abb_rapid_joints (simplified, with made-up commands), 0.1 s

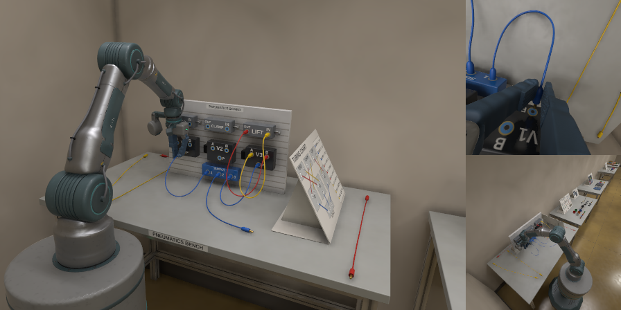R joints -12 30 91 -1 53 9, 624 125 127, 10 1 -99, -7 100 0, 11. Torso joints 75. Base. Camera -523 -722 593, 85 43 -31, 46 -89 3
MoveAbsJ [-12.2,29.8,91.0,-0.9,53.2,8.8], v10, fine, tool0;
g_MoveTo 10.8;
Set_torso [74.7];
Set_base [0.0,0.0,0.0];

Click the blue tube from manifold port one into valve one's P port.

MoveAbsJ [-12.1,30.4,90.0,-1.0,53.1,8.8], v50, fine, tool0;
g_MoveTo 7.1;
Set_base [0.0,0.2,0.0];
